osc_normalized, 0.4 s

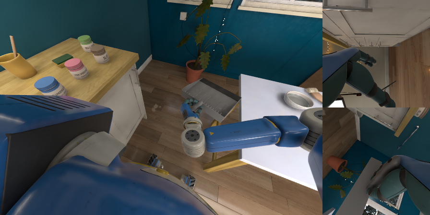R 461 26 879, 89 -35 -30, 37 93 0, 17, tips 16 31 124, 21 62 125, 5 63 125. L -220 219 509, -54 -52 -66, 81 -53 -25, 96, tips 15 12 123, 21 -106 124, 4 -106 125. Base. Camera 112 34 1293, 51 27 -82, 47 -88 0

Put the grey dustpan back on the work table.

[0.000, 0.000, 0.000, 0.000, 0.000, 0.000, 0.97, 0.000, 0.000, 0.000, 0.000, 0.000, 0.000, 0.000, 0.000, 0.000, 0.000, 0.000, 0.000, 0.000, 0.000, 0.000, -1.00, 0.000, 0.000, 0.000, 0.000, 0.000, 0.000, 0.000, 0.000, 0.000, -0.186, -0.001, -0.038]
